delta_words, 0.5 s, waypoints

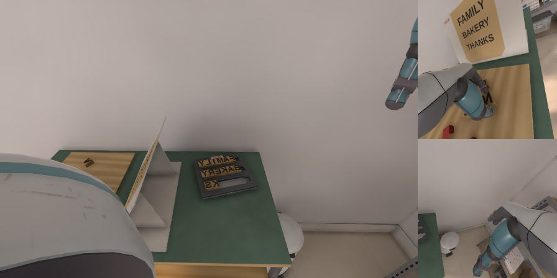R 324 119 302, 0 100 0, 75 0 66, 119, tips 21 -14 152, 30 130 154, 6 130 155. L -529 637 390, 2 100 1, -82 2 -57, 21, tips 21 -29 153, 22 -87 155, 9 -54 92. Base. Camera 1492, 0 60 80, 100 0 0

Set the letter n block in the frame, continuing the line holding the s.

R up 1 tipaway 0t500500500m500500500 L right 2 up 18 away 2 tipaway 0 close 18t502474492i504527492m500500494 B500500500
